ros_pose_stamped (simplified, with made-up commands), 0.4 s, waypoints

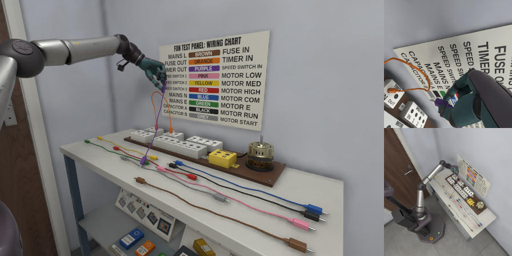R 722 89 264, 3 -59 -81, 100 -1 4, 1, tips 18 36 124, 17 58 125, 7 45 63, -10 43 56, -22 42 51. Base. Camera 107 -543 302, 77 59 -25, 60 -80 0
pose: {position: {x: 0.7218, y: 0.0888, z: 0.2639}, orientation: {x: 0.679, y: 0.665, z: -0.207, w: 0.233}}
gripper: {position: 0.0009}
thumb: {thumb_x: 0.0176, thumb_y: 0.0355, thumb_z: 0.1238}
index: {index_x: 0.0166, index_y: 0.0580, index_z: 0.1251}
middle: {middle_x: 0.0067, middle_y: 0.0449, middle_z: 0.0626}
ring: {ring_x: -0.0103, ring_y: 0.0429, ring_z: 0.0557}
little: {little_x: -0.0218, little_y: 0.0415, little_z: 0.0510}
base: {forward: 0.0000, left: 0.0000, turn_left: 0.000}

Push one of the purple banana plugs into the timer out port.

pose: {position: {x: 0.7524, y: 0.0495, z: 0.1661}, orientation: {x: 0.658, y: 0.641, z: -0.262, w: 0.298}}
gripper: {position: 0.0004}
thumb: {thumb_x: 0.0175, thumb_y: 0.0465, thumb_z: 0.1208}
index: {index_x: 0.0180, index_y: 0.0480, index_z: 0.1215}
middle: {middle_x: 0.0067, middle_y: 0.0449, middle_z: 0.0625}
ring: {ring_x: -0.0105, ring_y: 0.0432, ring_z: 0.0555}
little: {little_x: -0.0213, little_y: 0.0409, little_z: 0.0517}
base: {forward: -0.0001, left: -0.0001, turn_left: -0.001}
